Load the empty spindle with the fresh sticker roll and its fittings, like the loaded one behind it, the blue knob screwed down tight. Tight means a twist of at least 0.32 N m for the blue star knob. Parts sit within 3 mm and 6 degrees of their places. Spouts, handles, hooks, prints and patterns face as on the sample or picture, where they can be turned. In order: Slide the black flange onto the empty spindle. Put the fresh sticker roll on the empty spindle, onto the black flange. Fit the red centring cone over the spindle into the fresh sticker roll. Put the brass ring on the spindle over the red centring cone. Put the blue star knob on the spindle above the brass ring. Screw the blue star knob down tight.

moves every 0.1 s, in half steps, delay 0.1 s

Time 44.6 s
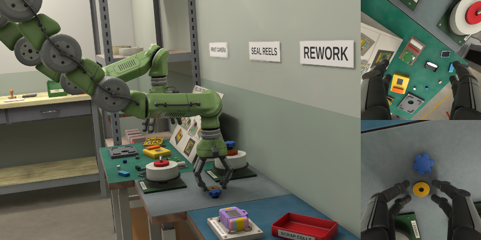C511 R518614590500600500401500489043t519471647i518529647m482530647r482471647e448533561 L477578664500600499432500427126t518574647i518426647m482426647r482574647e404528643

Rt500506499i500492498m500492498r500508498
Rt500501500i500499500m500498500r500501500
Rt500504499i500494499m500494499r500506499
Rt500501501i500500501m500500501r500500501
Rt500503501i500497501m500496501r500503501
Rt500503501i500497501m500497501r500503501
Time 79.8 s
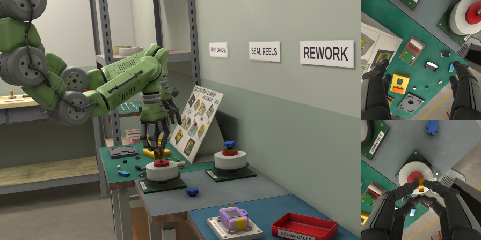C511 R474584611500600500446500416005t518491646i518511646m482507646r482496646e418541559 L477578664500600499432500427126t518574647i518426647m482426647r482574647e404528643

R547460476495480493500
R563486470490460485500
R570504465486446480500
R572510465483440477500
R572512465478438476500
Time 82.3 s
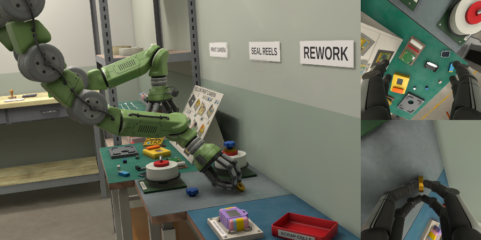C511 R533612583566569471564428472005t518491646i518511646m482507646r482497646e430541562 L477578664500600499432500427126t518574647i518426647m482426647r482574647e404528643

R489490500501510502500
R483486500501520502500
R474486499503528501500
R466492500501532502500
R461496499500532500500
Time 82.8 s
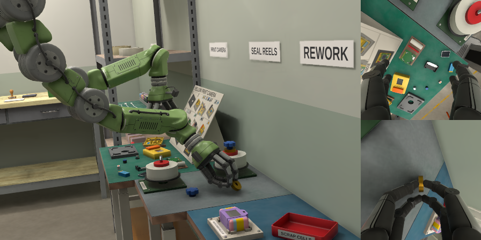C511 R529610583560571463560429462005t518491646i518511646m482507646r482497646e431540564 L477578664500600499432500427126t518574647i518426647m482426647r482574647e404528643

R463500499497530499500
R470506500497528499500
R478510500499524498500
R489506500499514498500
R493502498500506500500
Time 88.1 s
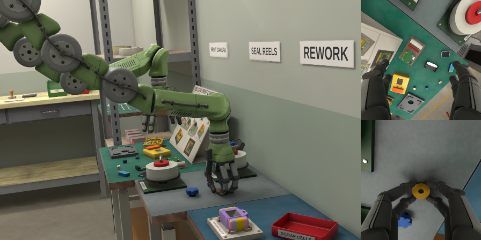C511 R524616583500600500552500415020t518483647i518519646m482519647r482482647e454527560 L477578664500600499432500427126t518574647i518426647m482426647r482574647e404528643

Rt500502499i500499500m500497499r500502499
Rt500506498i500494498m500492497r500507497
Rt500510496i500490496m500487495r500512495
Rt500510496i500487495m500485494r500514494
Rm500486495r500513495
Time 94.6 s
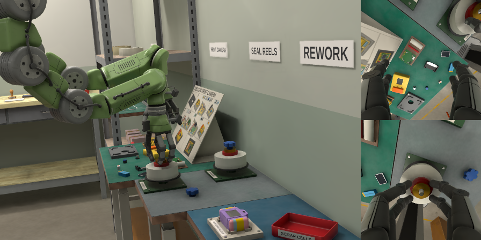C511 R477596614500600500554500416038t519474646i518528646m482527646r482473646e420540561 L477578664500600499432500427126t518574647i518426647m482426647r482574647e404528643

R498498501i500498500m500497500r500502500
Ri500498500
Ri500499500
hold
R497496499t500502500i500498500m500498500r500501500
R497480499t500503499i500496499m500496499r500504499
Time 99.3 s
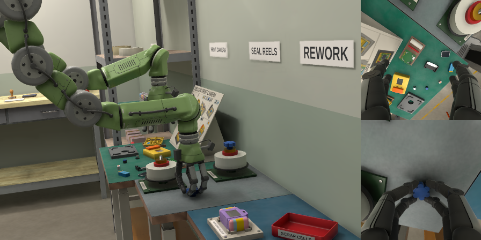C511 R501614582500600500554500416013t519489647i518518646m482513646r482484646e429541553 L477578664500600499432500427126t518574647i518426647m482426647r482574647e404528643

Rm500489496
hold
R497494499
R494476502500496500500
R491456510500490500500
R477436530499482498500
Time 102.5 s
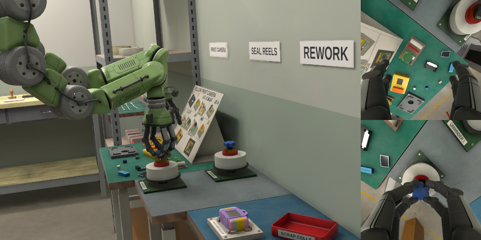C511 R477591613500600500584500446011t520489647i518517646m482510646r482487645e420537561 L477578664500600499432500427126t518574647i518426647m482426647r482574647e404528643

Rt498512495i501484494m501488495r501509497
hold
R497506499i501484494m501488495r501508497
Ri501484494m501488495r501508497
R496506500500504500500i501484494m501488495r501508497
R496504500500520500500t498512494i501484494m501489495r501508497
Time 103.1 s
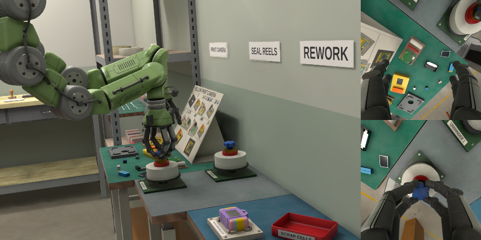C511 R477591613500600500584500446011t520489647i518517646m482510646r482487645e420538561 L477578664500600499432500427126t518574647i518426647m482426647r482574647e404528643

R497502499500540500500i501484494m501489495r501508497
R498500501498572501500i501484494m501488495r501508497
R498500501498598501500i501484493m501488495r501508497
R498500501500610500500i501484493m501488495r501508497
R498500501500612500500i501484494m501488495r501508497
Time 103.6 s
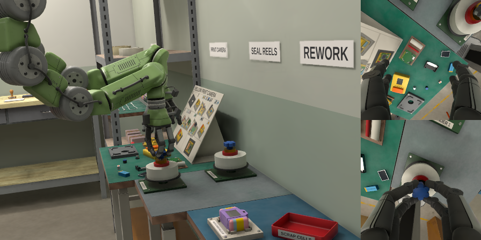C511 R477591613500600500542500409011t519489647i518516646m482510646r482488645e421539561 L477578664500600499432500427126t518574647i518426647m482426647r482574647e404528643

R499500503500614500500i501484494m502488495r502508497
R501500502500614500500i502484494m502488495r502508497
R500500500500614500500i502484494m502488495r502508498
R502500499500614500500i502484494m502488495r502507498
R502500499500614500500i502484494m502488495r502507498
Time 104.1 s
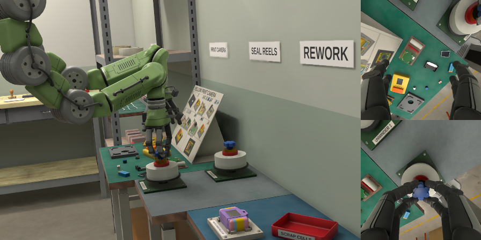C511 R477591613500600500455500410011t519489646i518517646m482511646r482488645e421541561 L477578664500600499432500427126t518574647i518426647m482426647r482574647e404528643

R502500499500614500500i502484494m502488495r502507497
R502500499500614500500i502484494m502488495r502507497
R504500499500614500500i502484493m502488494r502507497
R503500497498614501500i502483493m502487494r502507497
R503500497498612501500i502483493m502487494r502507497
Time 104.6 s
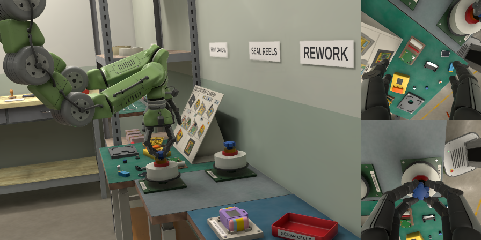C511 R477591614500600501401500489011t519490646i518517646m482511646r482488645e421542562 L477578664500600499432500427126t518574647i518426647m482426647r482574647e404528643

R501500497499614498500i502483493m502487494r502506497
R500500496499614498500i502483493m502487494r502506498
R500502496500614500500i502483493m502487495r502506498
R500500496500614500500i502483493m502487495r502507498
R500500496500612500500i502483493m502487495r502507498
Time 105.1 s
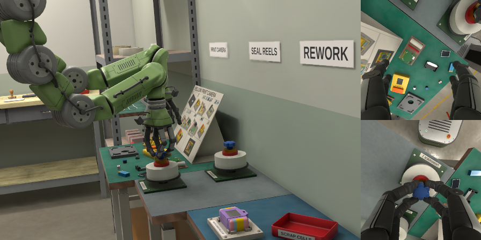C511 R477591613500600500445500583011t519490646i518517646m482511646r482488645e421544562 L477578664500600499432500427126t518574647i518426647m482426647r482574647e404528643

R500502494500614500500i502483493m502487494r502507497
R498502494500614500500i502483493m502487494r502507497
R498502494500614500500i502483493m502487494r502506497
R498500494498614501500i502483493m502487495r502506498
R498502494498612501500i502483493m502487495r502506498
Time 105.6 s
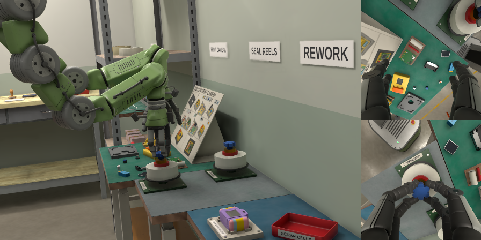C511 R477591613500600501540499592011t519490646i518517646m482511646r482488645e421545562 L477578664500600499432500427126t518574647i518426647m482426647r482574647e404528643

R497502497500614500500i502483493m502487495r502506498
R497502497500614500500i502483493m502488494r502507497
R497502497500612500500i502483493m502488494r502507497
R497502497500606500500i502483493m502488495r502507498
R497500497500570500500i502483493m502488495r502507498
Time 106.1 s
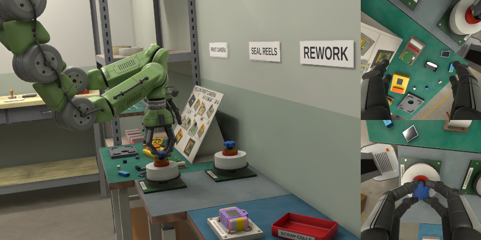C511 R477591613500600500597500526011t519490646i518517646m482511645r482488645e421546562 L477578664500600499432500427126t518574647i518426647m482426647r482574647e404528643

Ri502483493m502488495r502507498
Ri502483493m502488495r502507497
Ri502483493m502488495r502507497
Rt498509496i502487495m502491496r502505498
R497498499500498500500t499503499i501495499m501497499r501502500
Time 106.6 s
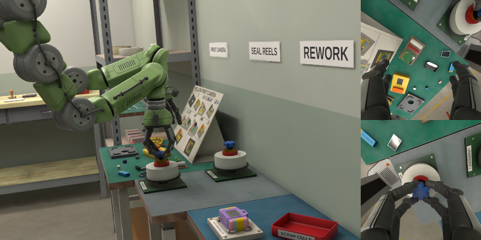C511 R477591613500600501600500495011t520490646i518517646m482511646r482488645e421546562 L477578664500600499432500427126t518574647i518426647m482426647r482574647e404528643

R499494498500496500500t500499500i500501500m500501500r500499500
R499494498500494500500t500499500i500501500m500501500r500499500
R500496500500494500500t500498500i500501500m500502500r500498500
R498496501499494498500t499498500i500501500m500503500r500498500
R498496501499494498500t499492500i500505500m500507500r500493500
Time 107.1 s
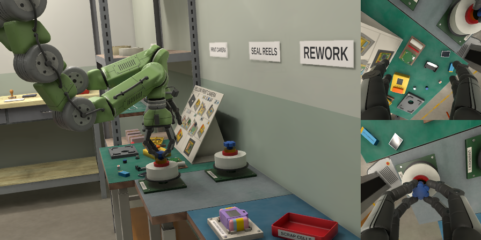C511 R477591613499600500600501499015t520488647i518519646m482512646r482486645e421546562 L477578664500600499432500427126t518574647i518426647m482426647r482574647e404528643

R497496499500494500500t499485500i500513500m500515501r500486501
R497496499500494500500t498483500i500514500m500517501r500483501
R496496500500492500500t498485500i500506500m500510500r500484501
R496498500500490500500t499496500i500499500m500502500r500495500
R497498499500480500500t500503500i500495500m500498500r500503500
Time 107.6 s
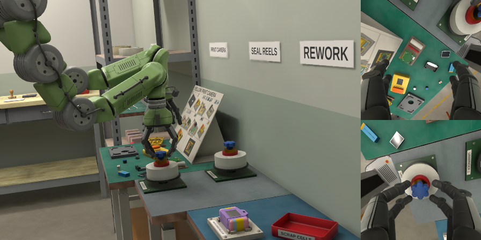C511 R477591613500600500600500504045t518470646i518532646m482527646r482471646e421546562 L477578664500600499432500427126t518574647i518426647m482426647r482574647e404528643

R497500499500466500500t501505500i500495500
R500500500500436500500
R498500501500408500500r500502500
R497498499500392500500
R497498499500390500500
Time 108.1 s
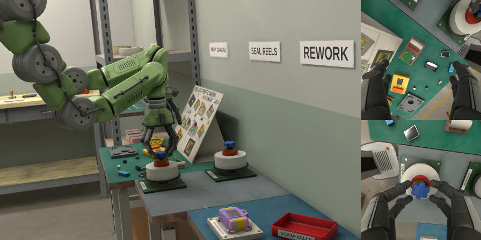C511 R477591613500600500588500547036t519474646i518526646m482526646r482474646e421545562 L477578664500600499432500427126t518574647i518426647m482426647r482574647e404528643

R497498499500390500500
R497498499500390500500
R497498499500388500500
R499498498500390500500
R499498498500390500500
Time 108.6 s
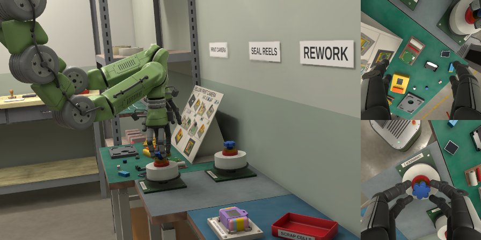C511 R477591613500600500511500599036t519474646i518526646m482526646r482474646e421544562 L477578664500600499432500427126t518574647i518426647m482426647r482574647e404528643

R497500499500390500500
R498498501502390499500
R498498501502390499500
R497498499500390500500
R497500499500390500500
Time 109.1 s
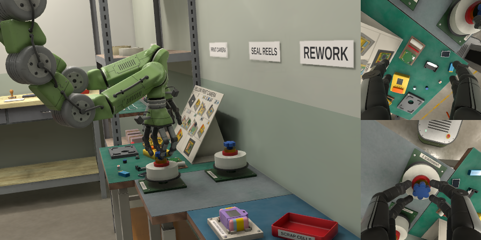C511 R477591613500600501423500564036t519474646i518526646m482526646r482474646e421543562 L477578664500600499432500427126t518574647i518426647m482426647r482574647e404528643

R497500499500388500500
R497498499500390500500
R497496499501390497500
R497498499502390499500
R498498501500390500500
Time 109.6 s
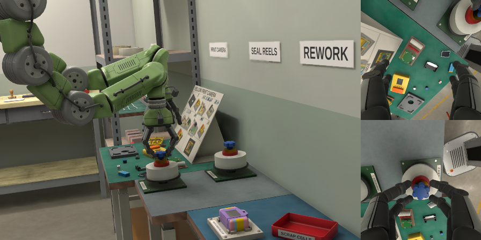C511 R477591613500600500404500472036t519474646i518526646m482526646r482474646e421541561 L477578664500600499432500427126t518574647i518426647m482426647r482574647e404528643

R499500498500390500500
R497500499500388500500
R497498499502388499500
R498498501502390499500
R499498498500390500500
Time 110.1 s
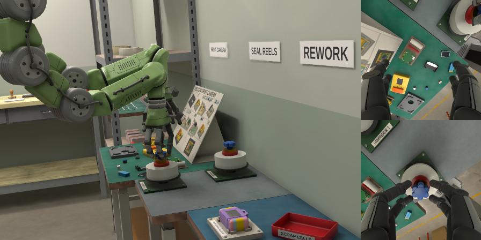C511 R477591613500600500480500402036t519474646i518526646m482526646r482474646e421539561 L477578664500600499432500427126t518574647i518426647m482426647r482574647e404528643

R497498499499390498500
R497498499502390499500
R498498501502390499500
R499498498500390500500
R497500499500390500500
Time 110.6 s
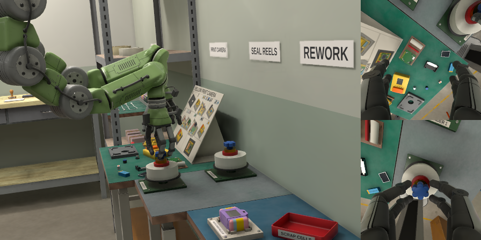C511 R477591613500600500562500422036t519474646i518526646m482526646r482474646e420537561 L477578664500600499432500427126t518574647i518426647m482426647r482574647e404528643

R497498499500396500500
R497498499500432500500
hold
hold
hold
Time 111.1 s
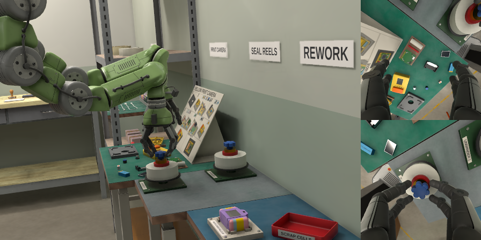C511 R477591613500600500598500480036t519474646i518526646m482526646r482474646e420535561 L477578664500600499432500427126t518574647i518426647m482426647r482574647e404528643

R498500501t500504500i500495500m500495500r500504500
R498500501500504500500t500510500i500489500m500489500r500510500
R497500499500506500500t500508500i500493500m500493500r500508500
R499498498502508499500t500503499i500494498m500494498r500506498
R499500498502508499500t500506497i500487495m500488495r500513495
R497498499500512500500t500512495i500479491m500481492r500521491
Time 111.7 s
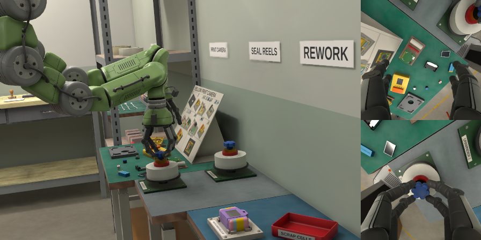C511 R477591613500600500597500476021t519482646i518519646m482517646r482480646e420535561 L477578664500600499432500427126t518574647i518426647m482426647r482574647e404528643

R497498499500522500500
R498498501500538500500r500520492
R497496499499566498500
R497498499499592498500
R498498501500608500500t499510496
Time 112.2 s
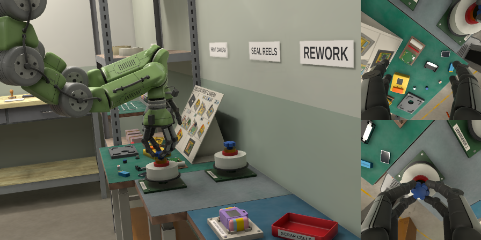C511 R477591613500600500586500449017t519484645i518517646m482513644r482482645e420536561 L477578664500600499432500427126t518574647i518426647m482426647r482574647e404528643

R500498500500612500500
R500498500500612500500
R500498500500610500500
R500498500500610500500
R500496500500612500500
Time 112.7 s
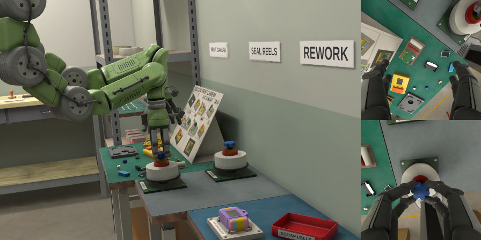C511 R477591613500600500507500400016t519484645i518517645m482513645r482482645e420538561 L477578664500600499432500427126t518574647i518426647m482426647r482574647e404528643

R500498500498612501500
R502498499498610501500
R502498499499610498500
R501498497499612498500
R501496497500612500500
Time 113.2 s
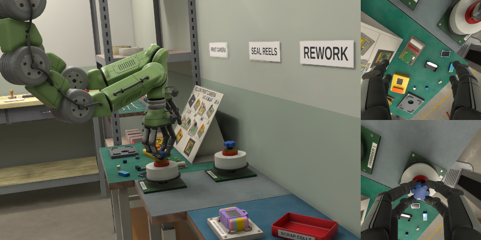C511 R477591613500600500421500439016t519485645i518517646m482514645r482482645e421540561 L477578664500600499432500427126t518574647i518426647m482426647r482574647e404528643

R501498497500612500500
R501498497500612500500
R501498497500610500500
R501498497500610500500
R501498497498612501500
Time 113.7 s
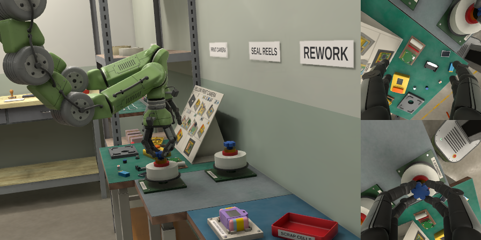C511 R477591614500600501405500532016t519485645i518517646m482514645r482483645e421542561 L477578664500600499432500427126t518574647i518426647m482426647r482574647e404528643

R501498497498612501500
R500498496500612500500
R499498496500610500500
R499498496500612500500i500480491m500484493
R499498496498612501500
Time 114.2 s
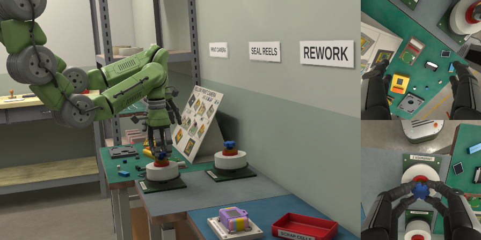C511 R477591614500600500484500599016t519485645i518517646m482514645r482483645e421544562 L477578664500600499432500427126t518574647i518426647m482426647r482574647e404528643

R499498496500612500500
R499498496500610500500
R499498496500610500500
R499498496500612500500
R499498498500612500500
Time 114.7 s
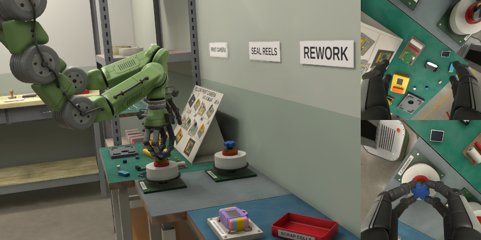C511 R477591613500600500566500575017t519484645i518517646m482514645r482483645e421545562 L477578664500600499432500427126t518574647i518426647m482426647r482574647e404528643

R497498499500612500500
R497498499500604500500
R497498499500568500500
hold
R497498499500504500500
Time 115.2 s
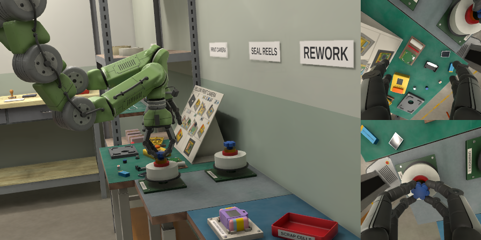C511 R477591613500600500600500497016t519484645i518517646m482513645r482482645e421545562 L477578664500600499432500427126t518574647i518426647m482426647r482574647e404528643

R497498499500500500500
Rt500507497i500485494m500488495r500515494
R497498499500498500500t500502499i500495498m500496498r500505498
R497498499500496500500t500499500i500501500m500501500r500499500
R497498499500494500500t500499500i500501500m500501500r500499500
R497498499500494500500t500498500i500501500m500502500r500499500
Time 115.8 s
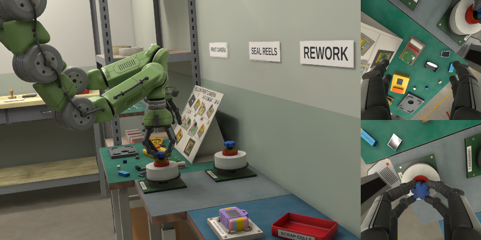C511 R477591613500600500600500497019t519483645i518518646m482515645r482481646e421545562 L477578664500600499432500427126t518574647i518426647m482426647r482574647e404528643

R497498499500494500500t500498500i500501500m500502500r500498500
R499498498500494500500t500495500i500504500m500507500r500496500
R499498498500494500500t500495501i500506500m500508501r500495500
R497498499500494500500t500495501m500507501
R498498501500494500500m500504501
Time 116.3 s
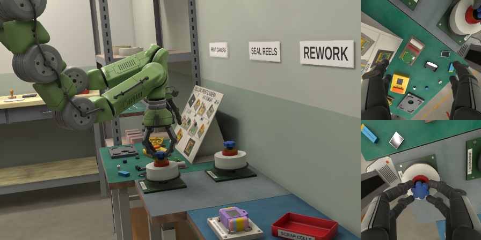C511 R477591613500600500600500502030t519477646i518524646m482522645r482476646e422545562 L477578664500600499432500427126t518574647i518426647m482426647r482574647e404528643

R498498501500490500500t500498501r500499501
R497498499500480500500m500502501
R497500499500466500500
R497498499502436499500
R498498501502408499500
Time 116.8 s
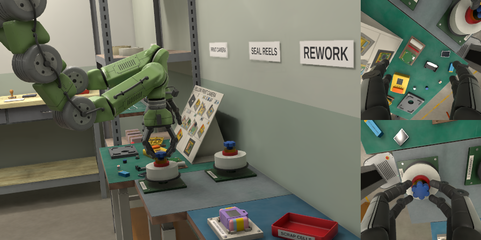C511 R477591613499600500598500522035t519475647i518526646m482525647r482474647e421545562 L477578664500600499432500427126t518574647i518426647m482426647r482574647e404528643

R497498499499394498500
R497498499499388498500
R497498499500388500500
R500498500500390500500
R499500498500390500500
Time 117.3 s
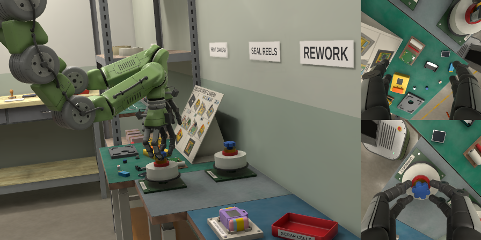C511 R477591613500600500539500592035t519475647i518526646m482526647r482474647e421544562 L477578664500600499432500427126t518574647i518426647m482426647r482574647e404528643

R497500499500390500500
R497498499500390500500
R497498499500390500500
R497498499500390500500
R498498501500388500500
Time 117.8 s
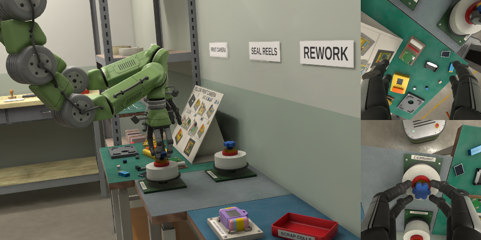C511 R477591613500600500454500589035t519475647i518526646m482526647r482474647e421543561 L477578664500600499432500427126t518574647i518426647m482426647r482574647e404528643

R498498501500390500500
R497500499500390500500
R499498498502390499500
R497498499502390499500
R497498499500390500500
